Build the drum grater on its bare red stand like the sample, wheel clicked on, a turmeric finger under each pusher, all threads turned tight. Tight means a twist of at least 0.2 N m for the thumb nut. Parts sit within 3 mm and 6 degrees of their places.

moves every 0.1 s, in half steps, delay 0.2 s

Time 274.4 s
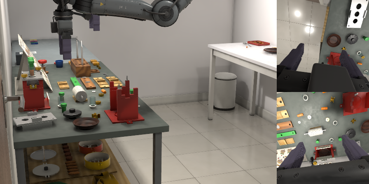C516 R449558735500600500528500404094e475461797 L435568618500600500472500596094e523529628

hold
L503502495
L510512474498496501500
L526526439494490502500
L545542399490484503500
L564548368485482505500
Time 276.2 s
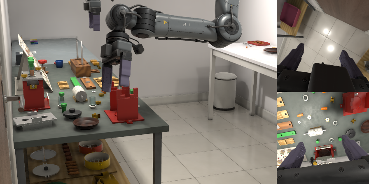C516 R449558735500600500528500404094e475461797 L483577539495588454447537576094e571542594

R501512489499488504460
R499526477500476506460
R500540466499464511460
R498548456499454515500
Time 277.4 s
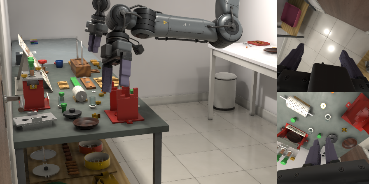C516 R448582713479597490587515453017e468472782 L483577539496588453447538576094e571542593

R500554449499450515500
R500554449497450518500e501546479
R502554449497448518500e506554487
R503552451499448517500e507552483
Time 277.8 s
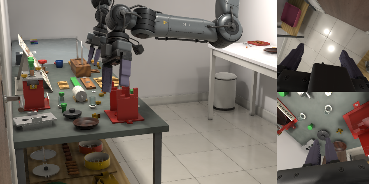C516 R448594701473594480596526489017e466480775 L483577539495588453447538576094e571542593

R502552449499448515500e506548473
R502552449499448515500e507548470
R502552449499448517500e510548472
R503554451499448517500e512550471
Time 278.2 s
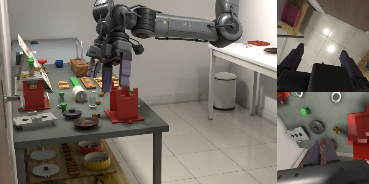C516 R448606690471591469589537526017e467491770 L483577539495588453447538576094e571542593

R505554450499448515500e514548466
R505552450499448515500e515548463
R504552448499450517500e518546458
R505554450499450517500e521550453
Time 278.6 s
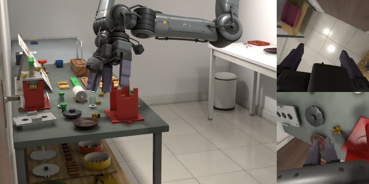C516 R449618679475587458567547557017e469501763 L483577539495588453447538576094e571542593

R505554452499450515500e526546450
R504550454499452515500e528546449
R505538465500462513500e524534457
R505526475499474509500
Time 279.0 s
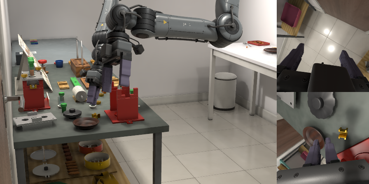C516 R450630668483584449535554577017e474512752 L483577539495588453447538576094e571542593

R501512489499486504500
hold
hold
hold
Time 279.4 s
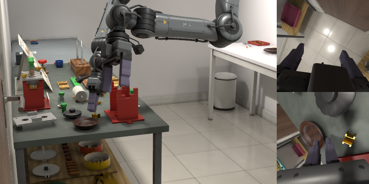C516 R451635664488583446519555581017e478517745 L483577539495588453447538576094e571542593

R498512492
R497524484
R499532477
R494532477500502500500
R496530480
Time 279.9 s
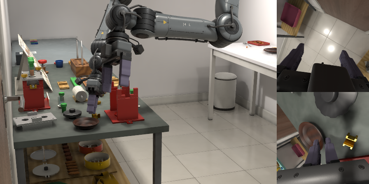C516 R450638661488583446519555581017e482521739 L484577539496588453447538576094e571542593

R499524484
R499512492
hold
R498500501500500500483
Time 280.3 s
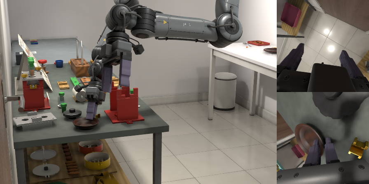C516 R450644658487583446520555581017e488526733 L484577539496588453447538576094e571542593

hold
hold
hold
hold
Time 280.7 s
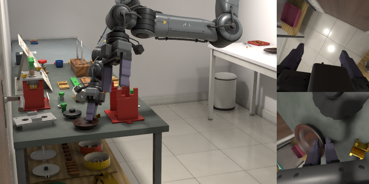C516 R450644657487583446520555581017e488526732 L483577539495588453447538576094e571542593

hold
hold
hold
R499482503502508499500
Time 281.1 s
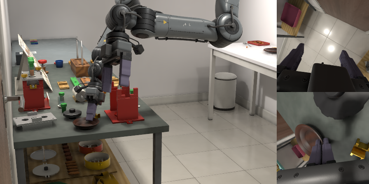C516 R449644657487583446520556581007e488526732 L483577539495588453447538576094e571542593

R499456504502516499500
R497424505500524500500
R504402505500532500500e451452581
R521396512500536500500e462458584
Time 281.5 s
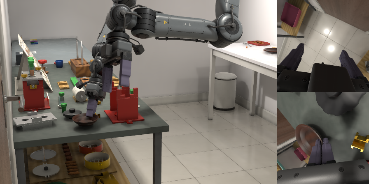C516 R449638658483584448527555579007e484523737 L484577539495588453447538576094e571542593

R538398521498536501500e472462576
R554414531498542501500
R566428540499548498500
R583446547499546498500
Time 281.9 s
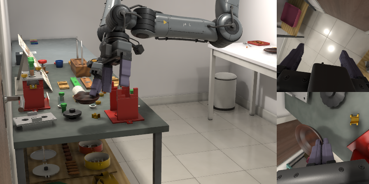C516 R456613663466583456550556566007e474512758 L483577540495588453447537576094e571542593

R591456552500544500500
R596462555500544500500
R593466554500544500500
R586474550500542500500
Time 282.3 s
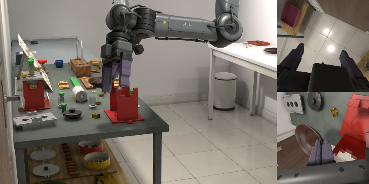C516 R472603673455583468568555548007e477515766 L483577540495588453447537576094e571542593

R576482545500538500500
R559494533500526500500
R541504522500514500500
R520506510500506500500
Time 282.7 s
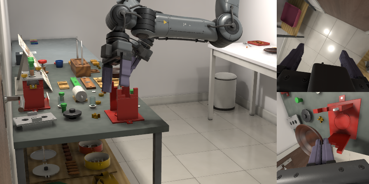C516 R490597683447583482579556526007e488526773 L484577539496588453447538576094e571542593

hold
hold
hold
R504522499
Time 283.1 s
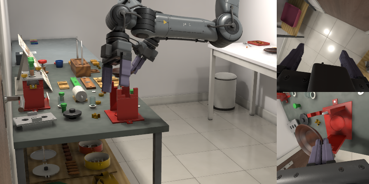C516 R493598685447583484580556523007e489528773 L483577539495588453447538576094e571542593

R508546498
R505560496
R501566497
R500570500
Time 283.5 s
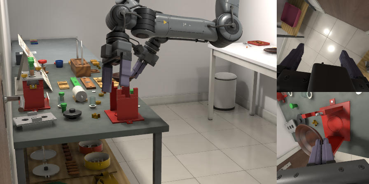C516 R494605685446583484580556523007e487526769 L484577539496588453447538576094e571542593

R500570500
R500570500
R501570502
R501568502e509510457
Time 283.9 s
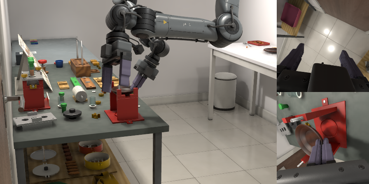C516 R494620685446583484580556523007e484525759 L483577539496588453447538576094e571542593

R502564499
R499550498
R503534501
R501522502
